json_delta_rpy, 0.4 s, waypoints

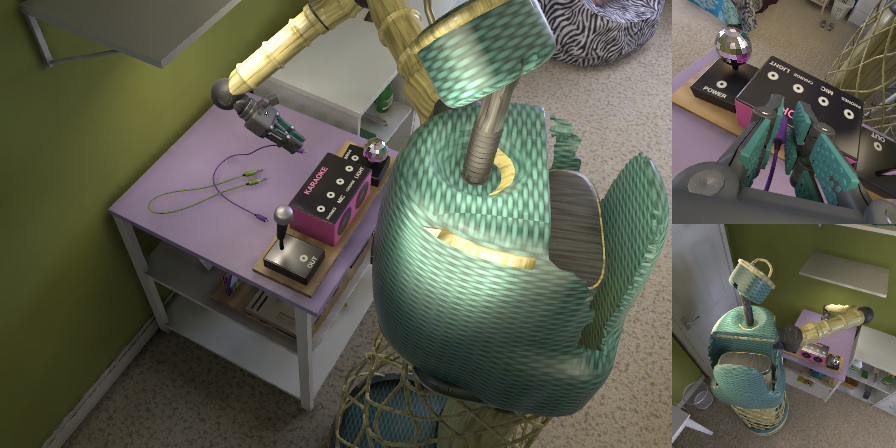R 479 -528 218, -81 7 -59, 8 100 1, 13. Base. Camera 170 717 1496, 9 -61 -79, -99 -17 2

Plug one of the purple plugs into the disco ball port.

{"arm": {"position": {"x": -39.5, "y": -35.8, "z": 5.2}, "rotation": {"roll": -1.2, "pitch": -14.9, "yaw": 29.2}, "grip": 0.00}, "base": {"forward": 0.6, "left": 0.0, "turn_left": 0.0}}
